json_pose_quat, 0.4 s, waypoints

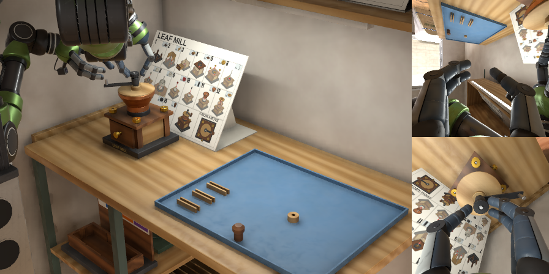R 556 273 235, -3 2 -100, -72 69 3, 27, tips 0 -23 145, 12 22 147, -12 22 146. L 415 231 292, 37 -83 -41, 92 38 6, 33, tips 0 26 146, 12 -25 146, -12 -25 146. Base. Camera -564 -1135 880, 64 64 -44, 70 -72 -3
{"right": {"position": [0.556, 0.273, 0.235], "rotation": [0.009, 0.392, -0.920, -0.014], "gripper": 0.027, "thumb": [0.000, -0.023, 0.145], "index": [0.012, 0.022, 0.147], "middle": [-0.012, 0.022, 0.146]}, "left": {"position": [0.415, 0.231, 0.292], "rotation": [0.464, 0.480, 0.689, -0.282], "gripper": 0.033, "thumb": [0.000, 0.026, 0.146], "index": [0.012, -0.025, 0.146], "middle": [-0.012, -0.025, 0.146]}, "base": [0.000, 0.000, 0.000]}

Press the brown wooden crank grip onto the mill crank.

{"right": {"position": [0.554, 0.272, 0.235], "rotation": [0.010, 0.464, -0.886, -0.013], "gripper": 0.019, "thumb": [0.000, -0.019, 0.145], "index": [0.012, 0.019, 0.146], "middle": [-0.012, 0.019, 0.146]}, "left": {"gripper": 0.034, "thumb": [0.000, 0.026, 0.145]}}
